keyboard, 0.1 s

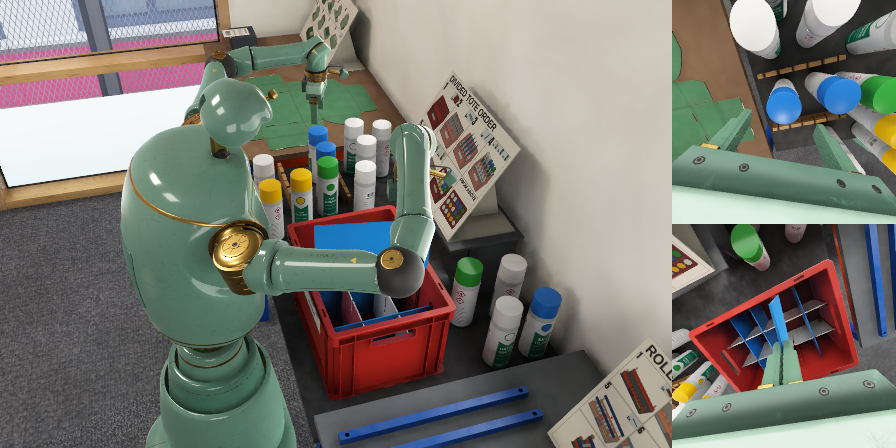R 161 878 1055, 1 100 0, 8 0 -100, 2. L -52 1000 1755, 2 100 0, -16 0 -99, 86. Base. Camera 1264, 0 64 77, 100 -1 0

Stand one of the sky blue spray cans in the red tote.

R> f3 x2 L> f6
